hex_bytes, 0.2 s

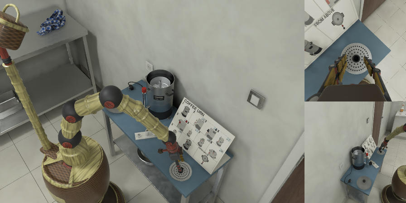R 170 1488 899, 29 96 -1, -4 0 -100, 60. Base. Camera 1557, 0 72 69, 100 0 0

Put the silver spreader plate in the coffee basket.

7C981E8C6800800800A34800800800
